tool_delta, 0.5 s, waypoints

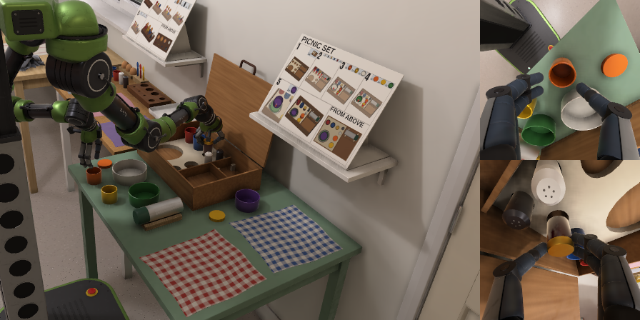R -48 932 1778, -6 88 47, -100 -5 -4, 35, tips 0 -26 145, 12 25 147, -12 26 147. L -468 927 1544, 0 100 0, 22 0 98, 50, tips 0 34 145, 12 -33 146, -12 -33 146. Base. Camera 1027, 4 49 87, 100 -9 0

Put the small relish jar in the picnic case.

R504500506500500500485t500510497i500491498m500491498 L500500500500500500501t500500500i500500500m500500500 B500500500
